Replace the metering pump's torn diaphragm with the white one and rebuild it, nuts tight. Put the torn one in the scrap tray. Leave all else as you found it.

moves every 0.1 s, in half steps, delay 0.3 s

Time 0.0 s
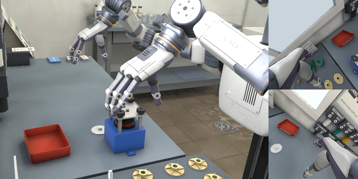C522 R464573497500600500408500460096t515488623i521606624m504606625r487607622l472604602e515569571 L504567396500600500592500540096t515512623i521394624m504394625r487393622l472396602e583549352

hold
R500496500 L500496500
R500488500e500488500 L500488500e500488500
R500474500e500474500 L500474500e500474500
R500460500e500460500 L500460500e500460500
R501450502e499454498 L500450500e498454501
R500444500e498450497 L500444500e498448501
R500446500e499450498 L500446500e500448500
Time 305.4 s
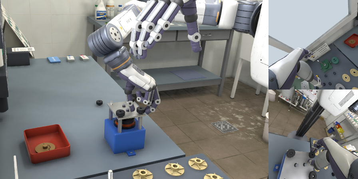C522 R509590438500600499600500507030t515525624i524569625m506569625r490541563l478540557e512526506 L515527369500600500592500540096t515512623i521394624m504394625r487393622l472396602e594510326

R498498501501380502500r500499501
R499498503503382501500e510456469
R501500502501382502500
R501500502500382500500r500500501
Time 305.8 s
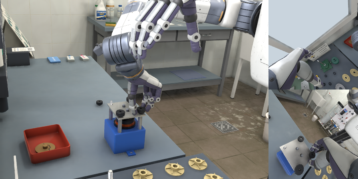C522 R509590438500600499561501579030t515525624i524569625m506569625r490541565l479539559e512517490 L515527369500600500592500540096t515512623i521394624m504394625r487393622l472396602e594510326

R500500500500382500500
R500500500500382500500e506464530
R503500501500380500500e504472548
R501498502500380500500
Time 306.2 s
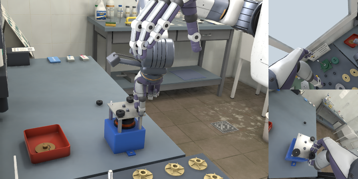C522 R510590438500600500482500598030t515525624i524569625m506569625r490540566l479539559e514510487 L515527369500600500592500540096t515512623i521394624m504394625r487393622l472396602e594510326

R501500502500380500500
R499500503500382500500
R500500500500382500500
R500500500498380501500e520518629
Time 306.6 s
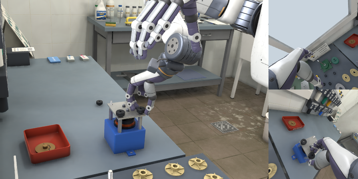C522 R510590438500600500415500553030t515525624i524569625m506569625r490540566l479540559e515504496 L516527369500600500592500540096t515512623i521394624m504394625r487393622l472396602e594510326

R499500503498382501500
R498500504500388500500
R497500502499394498500
R494500499497422499500
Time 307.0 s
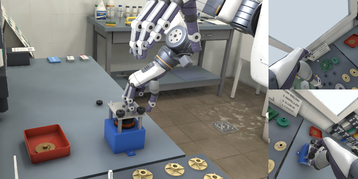C522 R510590438500600501404501473030t515525624i524569625m506569625r490540566l479540559e517503517 L516527369500600500592500540096t515512623i521394624m504394625r487393622l472396602e594510326

R494498499497464499500
hold
hold
R497500499
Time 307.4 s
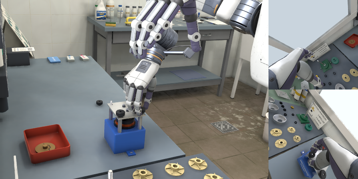C522 R510590439500600501445500417030t515525624i524569625m506569625r490540566l479540559e523503532 L515527370500600500592500540096t515512623i521394624m504394625r487393622l472396602e594510326

Rt500505500i500494500m500495500
R500500500i500491500
R502500499500502500500t500505500i500496500m500495500e498514508
R503500501500504500500t500505500i500501500m500495500e498522508
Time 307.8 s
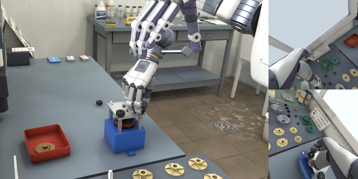C522 R510590438500600500448500415029t515525624i524569625m506569625r490540566l479540559e523502533 L515527369500600500592500540096t515512623i521394624m504394625r487393622l472396602e594510326

R501500502500508500500t501504499i499497499m500499499e498526511
R500500500500522500500t502511497i499492498m500496498r500500497l500500498e494536509
R500502500500544500500t502515495i498489497m500493497e488546496
R502500499500576500500r500500497l501500497e476548472
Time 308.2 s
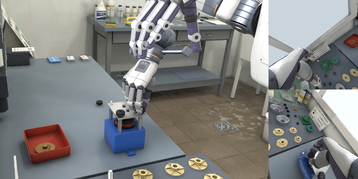C522 R510590438500600500446500416020t515530625i524565625m506563626r490540566l479540559e523505534 L515527369500600500592500540096t515512623i521394624m504394625r487393622l472396602e594510326

R501500497500604500500m500493497r500500497
R501500497500618500500l501501498
R498500497501622502500t503517495i499489497m500492497r500500497l500501498e463506378
R498500497501620502500t503520494i498489497m500492497l500500498e473494375
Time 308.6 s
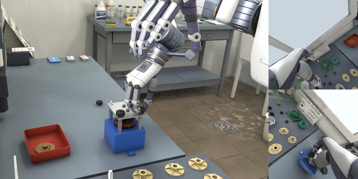C522 R510590438501600500419501442017t514531624i524564625m506562625r490540563l479540557e520513533 L516527370500600500592500540096t515512623i521394624m504394625r487393622l472396602e594510326

R498500497501620502500t504522492i498489496m500491496r500501497l500500498
R499500498503618501500i498489497r500501497l500501498e494482388
R496500498502618499500t506523492l500501498e504462396
R496500498502620499500t506522492r500501498l500501498e510454408
